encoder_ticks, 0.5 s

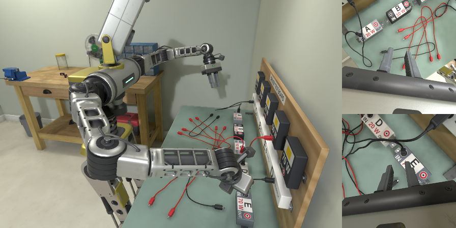R joints 78 51 -90 76 110 -54 -45, 565 -237 949, 26 49 -83, 87 -49 -2, 27. L joints 89 82 -79 98 -76 78 -30, 452 390 1083, 31 -31 -90, -72 -70 0, 27. Torso joints 463. Base. Camera 491 -785 1474, -22 87 -44, 97 24 -3
2939,2630,1025,2912,3296,1431,1536,27,3058,2982,1154,3163,1184,2930,1705,27,463,0,0,2048

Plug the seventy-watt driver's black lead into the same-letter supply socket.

3031,2526,967,2812,3260,1210,1464,27,3057,2982,1153,3163,1184,2929,1704,27,464,0,0,2048
